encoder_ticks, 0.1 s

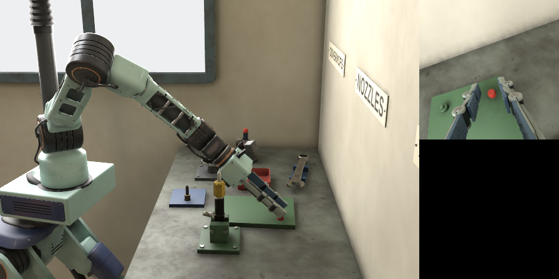R joints 46 48 63 125 48 -38 107, 623 61 51, 74 8 -67, 11 -99 0, 37. Torso joints 271. Base. Camera 820 -1170 640, -28 91 -31, 96 29 -1
2567,2589,2766,3470,2590,1617,3264,37,271,0,0,2048

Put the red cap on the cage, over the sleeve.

2562,2612,2758,3472,2560,1597,3277,37,272,0,0,2048
